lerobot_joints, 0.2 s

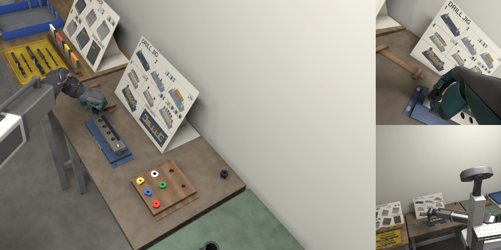R joints -51 80 151 -32 -59 62, 544 508 93, -1 1 -100, 100 2 -1, 22, tips 15 29 121, 24 67 123, 7 66 123, -8 28 66, -16 30 57. Torso joints 704. Base. Camera 361 -523 1093, 36 59 -72, 89 -44 9
{"j1.pos": -51.5, "j2.pos": 80.1, "j3.pos": 151.1, "j4.pos": -31.5, "j5.pos": -58.7, "j6.pos": 61.9, "grip.pos": 24, "thumb_x.pos": 15.1, "thumb_y.pos": 29.2, "thumb_z.pos": 121.5, "index_x.pos": 24.2, "index_y.pos": 66.5, "index_z.pos": 122.6, "middle_x.pos": 6.5, "middle_y.pos": 66.4, "middle_z.pos": 122.6, "ring_x.pos": -7.8, "ring_y.pos": 27.8, "ring_z.pos": 66.2, "little_x.pos": -16.4, "little_y.pos": 30.2, "little_z.pos": 57.2, "t1.pos": 703.9, "forward.pos": 0.0, "left.pos": 0.0, "turn_left.pos": 0.0}

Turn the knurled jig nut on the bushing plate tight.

{"j1.pos": -54.3, "j2.pos": 80.7, "j3.pos": 200.7, "j4.pos": -37.3, "j5.pos": -78.3, "j6.pos": 89.6, "grip.pos": 8, "thumb_x.pos": 16.4, "thumb_y.pos": 41.6, "thumb_z.pos": 117.4, "index_x.pos": 22.7, "index_y.pos": 58.4, "index_z.pos": 120.8, "middle_x.pos": 6.3, "middle_y.pos": 59.4, "middle_z.pos": 120.3, "ring_x.pos": -7.9, "ring_y.pos": 28.2, "ring_z.pos": 64.3, "little_x.pos": -16.4, "little_y.pos": 31.2, "little_z.pos": 57.3, "t1.pos": 704.0, "forward.pos": -0.1, "left.pos": 0.0, "turn_left.pos": 0.0}
